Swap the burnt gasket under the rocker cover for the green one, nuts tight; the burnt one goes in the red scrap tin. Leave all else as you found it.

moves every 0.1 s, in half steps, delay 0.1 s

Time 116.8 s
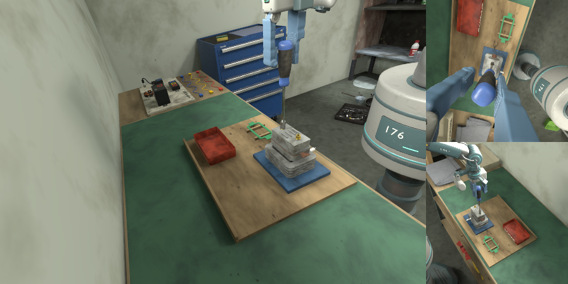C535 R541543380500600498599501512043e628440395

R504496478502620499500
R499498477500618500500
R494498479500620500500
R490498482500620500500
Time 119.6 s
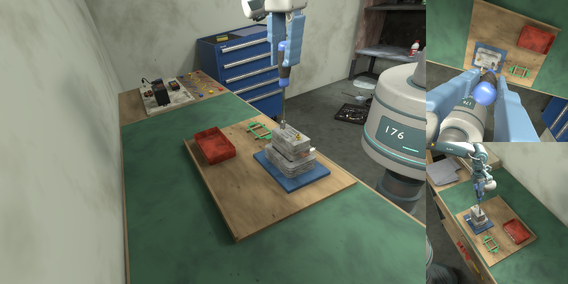C535 R534543381500600500463500593033e621443394

hold
R504496499500496500500
R501496496500460500500
R495498491500412500500
R494498487499386498500
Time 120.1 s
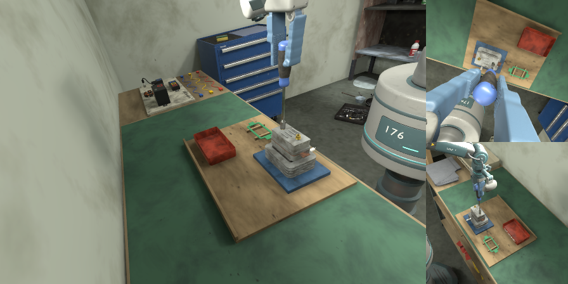C535 R534543380500600500444500583033e621443394

R497498484499382498500
R501496483498380501500
R506496484498380501500
R508496485498380499500
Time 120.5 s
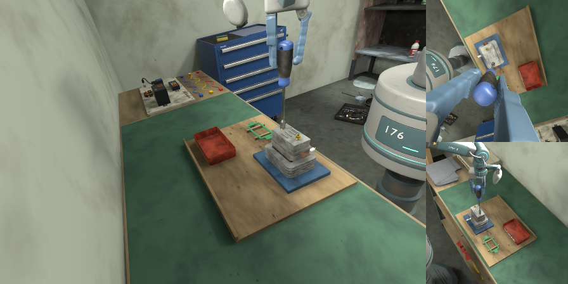C535 R533543378500600501402500520033e620443393

R511496486499382498500
R513496488499382498500
R516496491499380498500
R519496494499380498500
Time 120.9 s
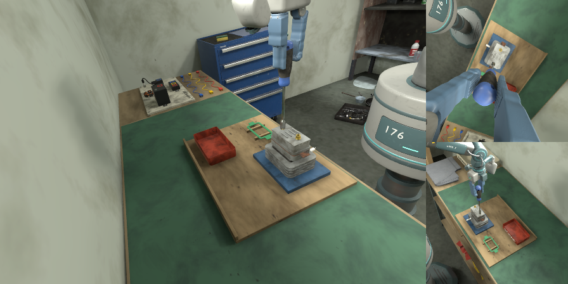C535 R535543374499600501431500428033e622443392

R520498496499380498500
R519498501501380498500
R518496503501380498500
R517496507501380498500
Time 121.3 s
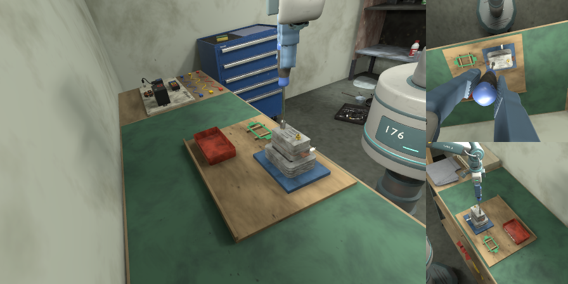C535 R538543374499600500513500401033e625441393

R516496510501380498500
R512496513501382498500
R508496514502382499500
R505496515502380499500
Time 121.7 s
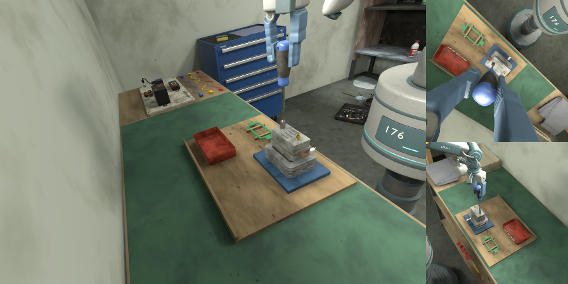C535 R540543376499600499579500439033e626441393

R503496516502380499500
R498496515500380500500
R496498514501380502500
R493498512501380502500
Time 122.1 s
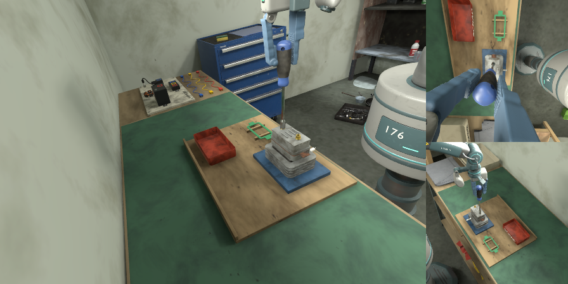C535 R540543380500600499594500534033e626441394

R490498509501380502500
R487496506501380502500
R486496502501384502500
R492498500501420502500
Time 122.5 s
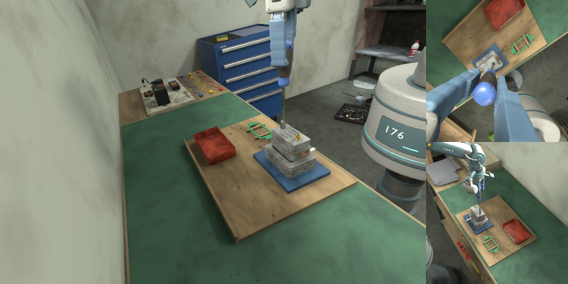C535 R537543382501600500532500595033e623442394

hold
R502498499499494502500
hold
hold
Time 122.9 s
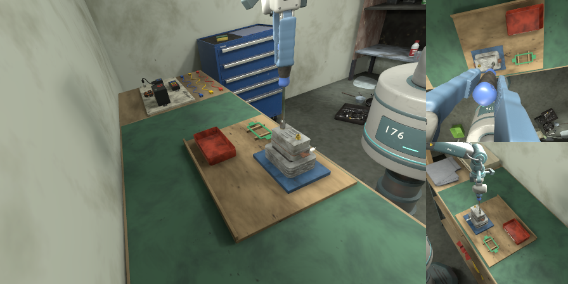C535 R536543382501600500508500600033e623442394

hold
hold
R504498499501500502510
hold
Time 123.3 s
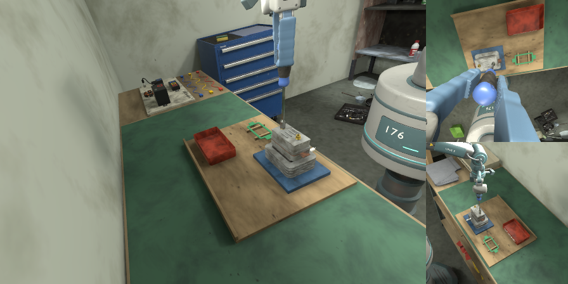C535 R536543382501600500508500600033e622442394

hold
hold
R505496503498520501500
R514496504500566500500
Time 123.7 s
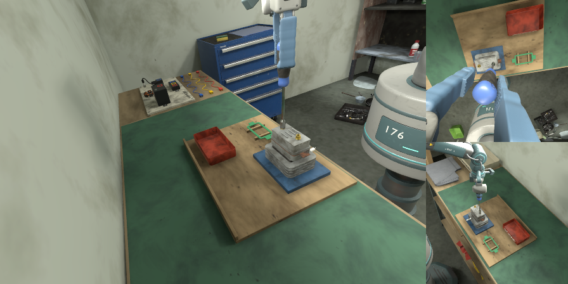C535 R536543382501600500513500599043e623442395

R522496504501602502500
R524498497501616502500
R522498489500620500500
R516498483500620500500
